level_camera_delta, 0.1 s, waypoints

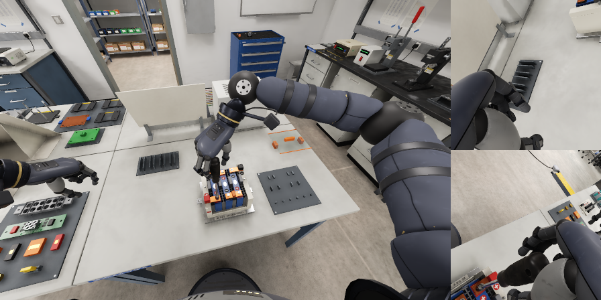R -27 370 268, 0 100 0, -75 0 -66, 44, tips 15 17 125, 24 76 126, 6 76 126, -10 40 66, -21 40 59. L -418 430 238, 0 100 0, -53 0 -85, 19, tips 15 -23 125, 16 -70 125, 6 -43 74, -10 -40 66, -21 -39 59. Base. Camera 673, 0 74 67, 100 0 0

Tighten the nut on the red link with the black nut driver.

R498500499500451500501t500499500i500499500m500500500r500500500l499500499 L500501500499501499499t500500500i500500500m500499500r500500500l500500500 B500500500
